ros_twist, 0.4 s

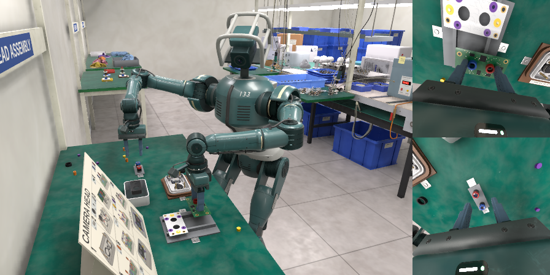R 456 -278 896, 0 0 -100, 70 -71 0, 45. L 544 146 861, 0 1 -100, -57 -82 -1, 59. Base. Camera 1231 717 1434, -74 -57 -36, -61 79 0

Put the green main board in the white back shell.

right_twist: {linear: {x: 0.000, y: 0.000, z: 0.000}, angular: {x: 0.00, y: 0.00, z: 0.00}}
right_gripper: {position: 0.045}
left_twist: {linear: {x: -0.110, y: -0.202, z: 0.037}, angular: {x: 0.00, y: 0.00, z: 0.00}}
left_gripper: {position: 0.056}
cmd_vel: {linear: {x: 0.000, y: 0.000}, angular: {z: 0.000}}
